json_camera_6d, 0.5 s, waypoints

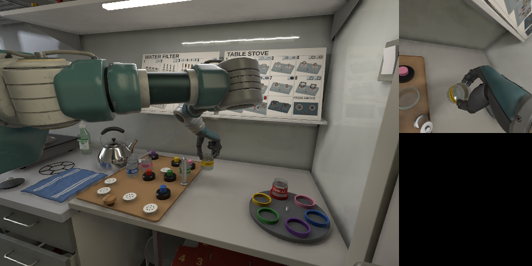R 35 94 819, -1 96 27, 89 -11 44, 42, tips 15 17 124, 24 74 125, 6 74 125, -10 43 56, -22 42 51. Base. Camera 1303, 0 -96 -27
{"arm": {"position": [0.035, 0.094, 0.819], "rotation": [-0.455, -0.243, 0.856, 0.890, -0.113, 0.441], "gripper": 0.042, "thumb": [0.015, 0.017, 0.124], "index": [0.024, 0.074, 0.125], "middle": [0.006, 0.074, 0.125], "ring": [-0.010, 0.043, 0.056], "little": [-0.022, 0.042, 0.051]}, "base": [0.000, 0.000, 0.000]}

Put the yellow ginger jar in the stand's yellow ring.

{"arm": {"position": [0.139, 0.125, 0.743], "rotation": [-0.256, -0.254, 0.933, 0.967, -0.064, 0.248], "gripper": 0.027, "thumb": [0.016, 0.035, 0.120], "index": [0.023, 0.065, 0.123], "middle": [0.006, 0.065, 0.122], "ring": [-0.010, 0.043, 0.056], "little": [-0.021, 0.041, 0.051]}, "base": [0.000, 0.000, 0.000]}
